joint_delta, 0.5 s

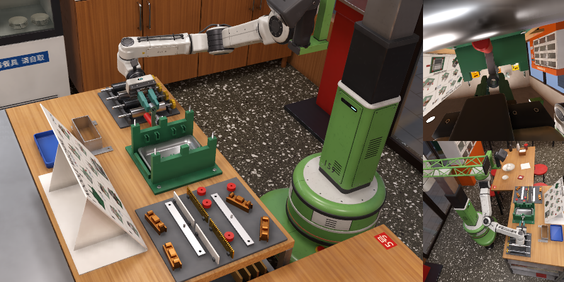R joints 86 57 -81 76 131 -103 87, 695 -214 932, -1 97 -25, -100 -1 2, 24. Torso joints 475. Base. Camera 1268 1172 1953, -40 -68 -61, -88 47 6

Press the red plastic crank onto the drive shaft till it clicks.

R505487490519488516505476 B500500500
